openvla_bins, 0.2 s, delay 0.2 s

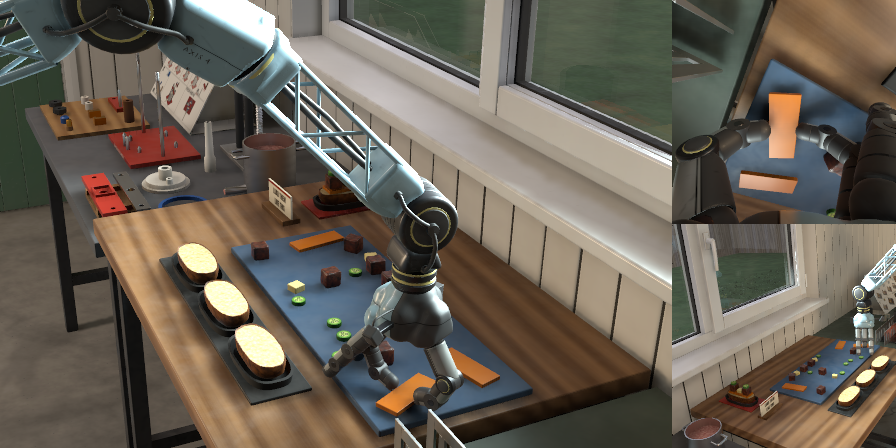R 98 238 1350, -3 91 42, -76 -30 58, 30, tips 0 -28 158, 30 114 166, 0 25 160, -30 113 167. Base. Camera 800, 0 -91 -42

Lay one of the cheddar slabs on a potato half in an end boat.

105 109 149 128 158 141 25 128 128 128 128 125 130 128 128 128 128 125 130 128 128 128
